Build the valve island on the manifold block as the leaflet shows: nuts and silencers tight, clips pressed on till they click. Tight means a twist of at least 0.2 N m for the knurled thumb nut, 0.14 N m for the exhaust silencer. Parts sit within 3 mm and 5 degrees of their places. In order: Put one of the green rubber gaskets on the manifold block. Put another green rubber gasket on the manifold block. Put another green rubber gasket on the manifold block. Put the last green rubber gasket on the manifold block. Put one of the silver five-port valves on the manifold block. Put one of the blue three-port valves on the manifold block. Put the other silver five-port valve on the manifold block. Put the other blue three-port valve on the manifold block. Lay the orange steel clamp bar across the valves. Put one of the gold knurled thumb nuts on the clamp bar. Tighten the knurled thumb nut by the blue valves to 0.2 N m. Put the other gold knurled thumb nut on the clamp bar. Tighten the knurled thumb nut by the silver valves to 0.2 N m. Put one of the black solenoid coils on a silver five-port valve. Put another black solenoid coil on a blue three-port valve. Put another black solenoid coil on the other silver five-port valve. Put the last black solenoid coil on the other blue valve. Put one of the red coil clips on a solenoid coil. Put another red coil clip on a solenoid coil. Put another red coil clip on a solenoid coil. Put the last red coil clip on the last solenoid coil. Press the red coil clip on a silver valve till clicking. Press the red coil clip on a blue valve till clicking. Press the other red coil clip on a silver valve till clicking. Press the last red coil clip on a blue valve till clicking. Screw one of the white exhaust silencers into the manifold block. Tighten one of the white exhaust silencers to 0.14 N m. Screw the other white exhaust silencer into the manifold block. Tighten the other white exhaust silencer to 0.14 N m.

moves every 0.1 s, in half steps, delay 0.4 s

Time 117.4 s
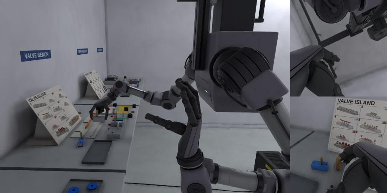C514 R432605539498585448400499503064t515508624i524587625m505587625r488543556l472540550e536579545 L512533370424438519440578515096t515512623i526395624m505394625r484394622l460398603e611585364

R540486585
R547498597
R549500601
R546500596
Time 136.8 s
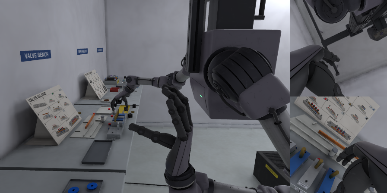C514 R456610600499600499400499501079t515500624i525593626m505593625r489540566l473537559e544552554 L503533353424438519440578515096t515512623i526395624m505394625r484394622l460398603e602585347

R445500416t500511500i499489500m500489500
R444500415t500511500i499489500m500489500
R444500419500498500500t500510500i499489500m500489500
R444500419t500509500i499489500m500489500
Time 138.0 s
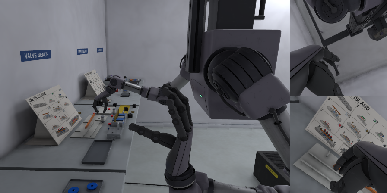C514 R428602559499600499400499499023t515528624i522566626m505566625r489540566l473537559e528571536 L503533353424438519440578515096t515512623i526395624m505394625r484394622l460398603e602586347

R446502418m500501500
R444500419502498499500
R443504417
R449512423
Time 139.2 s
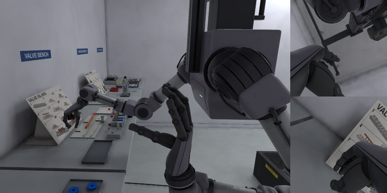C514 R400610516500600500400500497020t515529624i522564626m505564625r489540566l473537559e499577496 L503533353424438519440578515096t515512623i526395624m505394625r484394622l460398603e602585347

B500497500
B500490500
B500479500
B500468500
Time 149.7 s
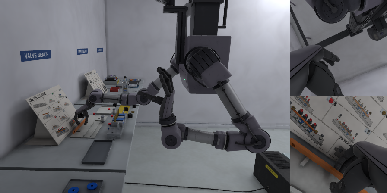C514 R395627573500600500400500503029t515525624i522569626m505569625r489541566l473537559e498577560 L505533437424438520440578515096t515512623i526395624m505394625r484394622l460398603e604585431

hold
hold
hold
R491502500
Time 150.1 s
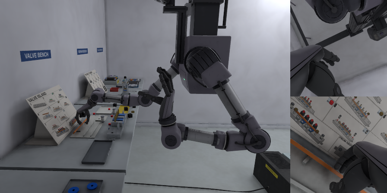C514 R398626573500600500400500503029t515525624i522569626m505569625r489541566l473537559e501580560 L505533437424438520440578515096t515512623i526395624m505394625r484394622l460398603e604585431

R487504501502502499500
R488508502
R494514501500502500500
R500516500
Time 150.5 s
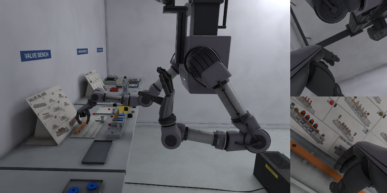C514 R398626573500600500400500503029t515525624i522569626m505569625r489541566l473537559e501580560 L505533437424438520440578515096t515512623i526395624m505394625r484394622l460398603e604585431

R500514500
R500508500
R500502500
hold
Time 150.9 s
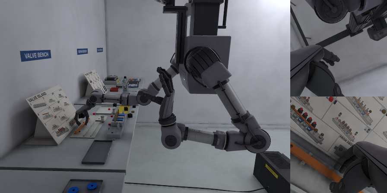C514 R395628573501600500400501505029t515525624i522569626m505569625r489541566l473537559e499578560 L505533437424438520440578515096t515512623i526395624m505394625r484394622l460398603e604585431

hold
Rt500502500i500497500m500499500
Rt500505500i499494500m500496500
Ri499494500m500496500
Rt500505500i499494499m500496500
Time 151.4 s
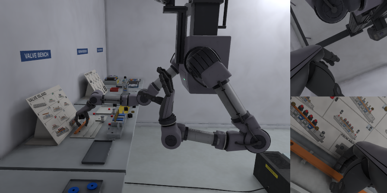C514 R396630573500600500400500505029t515525624i522569626m505569625r489541566l473537559e499578560 L505533437424438520440578515096t515512623i526395624m505394625r484394622l460398603e604585431

Rt500504500i499493499m500495500
Rt500504500
Rt500504500i500501500m500495500
Rt500499500i500501500m500495500
Rt501501500i500499500m500499500
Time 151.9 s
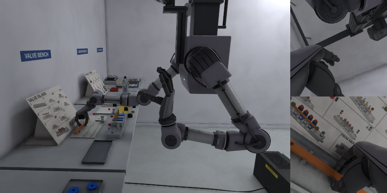C514 R396630573500600500400500505019t515530624i522563626m505565625r489541566l473537559e499578560 L505533437424438520440578515096t515512623i526395624m505394625r484394622l460398603e604585431

Rt501509497i500494498m500497498r500500499
Rt502517495i499491498m500494497r500500497l500500498
Rt502522493i499490497m500491496
Rt502520493i499490497r500500497l500500497
Rt502520493i499489496m500491496r500500497
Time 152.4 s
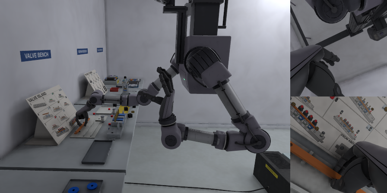C514 R396630573500600500400500505015t515531625i522561626m505560626r489541566l473537559e499578560 L505533437424438520440578515096t515512623i526395624m505394625r484394622l460398603e604585431

Rl500500498
Rr500500497l500500498
hold
R500498500r500501497l500501498
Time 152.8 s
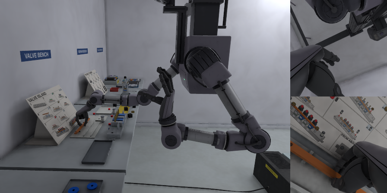C514 R396630573500600500400500505011t515534624i522559626m505560625r489541563l473537557e499578560 L505533437424438520440578515096t515512623i526395624m505394625r484394622l460398603e604585431

R500484500
R498466501r500501498l500501498
R497436499
R500410500r500501499l500501498
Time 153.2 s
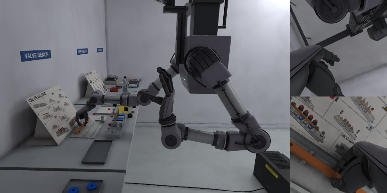C514 R396630573500600500400500505011t514534624i522559625m505560625r488541559l473537554e499578560 L505533437424438520440578515096t515512623i526395624m505394625r484394622l460398603e604585431

R513400502
R530408504
R561438507
R591474512
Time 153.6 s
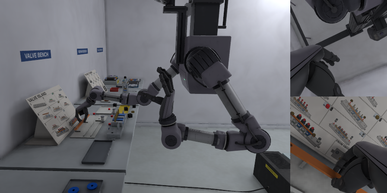C514 R396620573500600500400500505011t514534624i522559625m505560625r488542557l473539552e499578559 L505533437424438520440578515096t515512623i526395624m505394625r484394622l460398603e604585431

R605494513499498498500
R608498514
R606500515
R609500515501498497500
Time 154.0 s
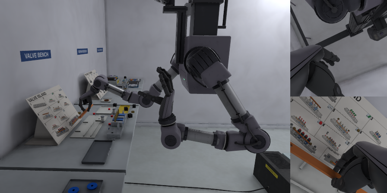C514 R405604575500600500400500505011t514534624i522559625m505560625r488543556l472539551e502581559 L505533437424438520440578515096t515512623i526395624m505394625r484394622l460398603e604585430

R609500515
R608500514
R605502513
R601506513
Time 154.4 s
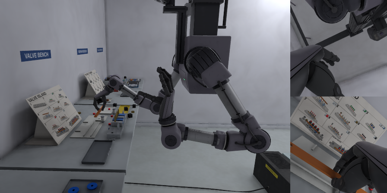C514 R429603578499600500400499504011t514534624i522559625m505560625r488543556l472539551e520593562 L505533437424438520440578515096t515512623i526395624m505394625r484394622l460398603e604585430

R569526510499498498500
R535544506
R510532501
hold
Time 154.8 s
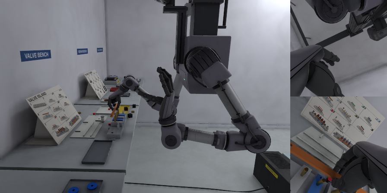C514 R452604581500600501400500504011t514534624i522559625m505560625r488543556l472539551e539600568 L505533437424438520440578515096t515512623i526395624m505394625r484394622l460398603e604585430

hold
hold
R500506500498502501500
R500512500
